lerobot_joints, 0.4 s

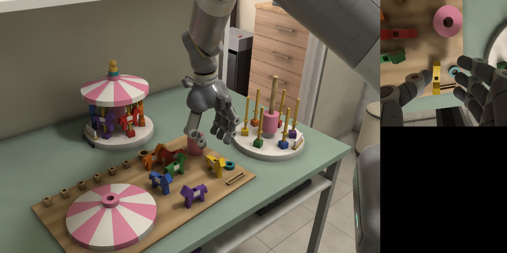R joints -16 49 -54 109 28 55 53, 505 -253 111, -8 -11 -99, -58 -80 14, 38, tips 0 -32 176, 30 30 178, 0 29 178, -30 30 178. Torso joints 831. Base. Camera 273 569 635, 29 -82 -50, -94 -34 1
{"j1.pos": -16.4, "j2.pos": 48.7, "j3.pos": -54.4, "j4.pos": 109.3, "j5.pos": 28.1, "j6.pos": 55.0, "j7.pos": 52.5, "grip.pos": 25, "thumb_x.pos": 0.0, "thumb_y.pos": -31.7, "thumb_z.pos": 175.7, "index_x.pos": 30.3, "index_y.pos": 30.4, "index_z.pos": 178.4, "middle_x.pos": 0.0, "middle_y.pos": 29.5, "middle_z.pos": 178.3, "ring_x.pos": -30.3, "ring_y.pos": 29.8, "ring_z.pos": 178.4, "t1.pos": 830.6, "forward.pos": 0.0, "left.pos": 0.0, "turn_left.pos": 0.0}

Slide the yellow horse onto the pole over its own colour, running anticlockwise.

{"j1.pos": -16.5, "j2.pos": 49.8, "j3.pos": -53.7, "j4.pos": 109.0, "j5.pos": 29.1, "j6.pos": 55.2, "j7.pos": 53.9, "grip.pos": 25, "thumb_x.pos": 0.0, "thumb_y.pos": -31.5, "thumb_z.pos": 175.8, "index_x.pos": 30.3, "index_y.pos": 30.2, "index_z.pos": 178.5, "middle_x.pos": 0.0, "middle_y.pos": 29.4, "middle_z.pos": 178.4, "ring_x.pos": -30.3, "ring_y.pos": 29.7, "ring_z.pos": 178.5, "t1.pos": 830.6, "forward.pos": 0.0, "left.pos": 0.0, "turn_left.pos": 0.0}
